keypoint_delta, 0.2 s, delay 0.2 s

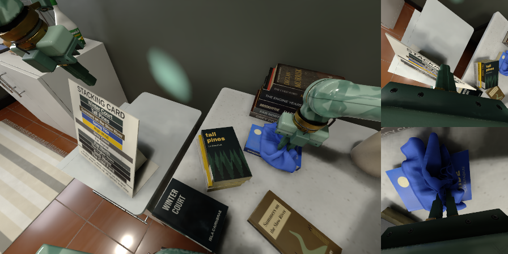R 301 434 261, 0 100 0, 90 0 -43, 9. L -251 231 333, 24 93 26, 96 -19 -20, 0. Base. Head 9 52. Camera 1235, 0 78 62, 100 0 0

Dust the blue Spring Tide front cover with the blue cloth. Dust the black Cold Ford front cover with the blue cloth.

R424501543504501499496501503 L500500500 B500500500
